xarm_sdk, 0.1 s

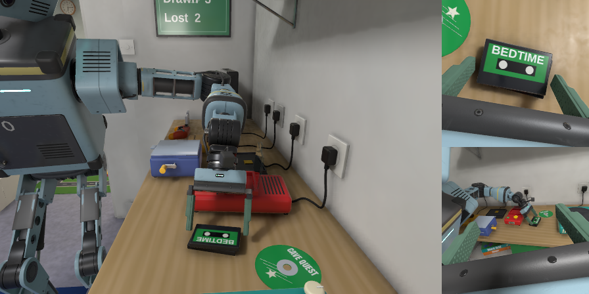R 443 -90 424, -9 99 -7, 99 10 8, 110. L 480 502 31, 52 -20 -83, -36 -93 0, 110. Camera 912 408 366, -92 22 -33, 23 97 0
right.set_servo_cartesian([442.5, -90.4, 424.4, 130.4, -83.9, 145.1])
right.set_gripper_position(850)
left.set_servo_cartesian([480.2, 502.3, 31.2, -179.9, -33.5, -21.0])
left.set_gripper_position(850)

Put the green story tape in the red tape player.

right.set_servo_cartesian([442.5, -90.5, 424.4, 130.3, -83.9, 145.2])
left.set_gripper_position(750)
